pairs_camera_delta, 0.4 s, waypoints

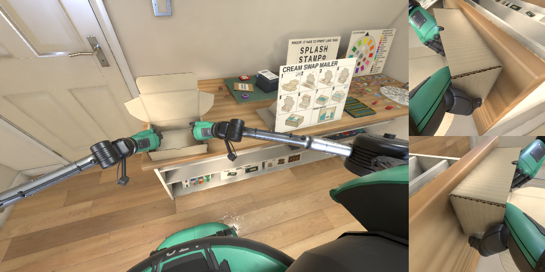R -15 -24 635, -9 -22 97, -98 20 -5, 4, tips 16 33 124, 20 53 124, 5 52 124, -13 50 122, -28 88 110. L -232 16 595, -30 -18 94, -95 15 -28, 4, tips 11 -41 124, 21 -60 125, 4 -61 124, -12 -60 121, -27 -58 109. Base. Head -14 45. Camera 1308, 3 -63 -78

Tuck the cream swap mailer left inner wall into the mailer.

R: position x=+0 y=-6 z=+4 rotation rx=+0.8 ry=-0.4 rz=+0.4 grip=-4 thumb thumb_x=+3 thumb_y=+23 thumb_z=-10 index index_x=+0 index_y=-12 index_z=-5 middle middle_x=+0 middle_y=-5 middle_z=-3 ring ring_x=+1 ring_y=-3 ring_z=-2 little little_x=+1 little_y=+0 little_z=+0 | L: position x=-1 y=-5 z=+4 rotation rx=-0.1 ry=-0.2 rz=+0.1 grip=-4 thumb thumb_x=+6 thumb_y=-26 thumb_z=-13 index index_x=+0 index_y=+13 index_z=-5 middle middle_x=+0 middle_y=+7 middle_z=-3 ring ring_x=+0 ring_y=+3 ring_z=-1 little little_x=+0 little_y=+0 little_z=+0 | base forward=+0 left=+0 turn_left=+0.0 | head pan=-0.1 tilt=+0.0
